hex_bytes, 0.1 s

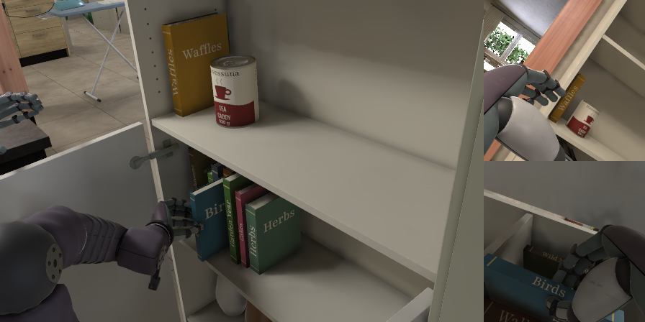R -156 637 869, 66 39 64, -70 0 72, 14, tips 16 27 139, 21 56 141, 4 56 140, -12 55 136, -28 55 121. L -478 331 826, 97 4 -23, -23 42 -88, 114, tips 15 24 137, 21 -109 141, 4 -109 141, -13 -110 136, -28 -111 118. Camera 753, -3 48 88, 100 7 0

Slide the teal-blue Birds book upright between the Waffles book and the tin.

8008017FA800800800FF4800800800800800800800800800800800800800800800800800800800800800000800800800800800800800800800800800800800800800
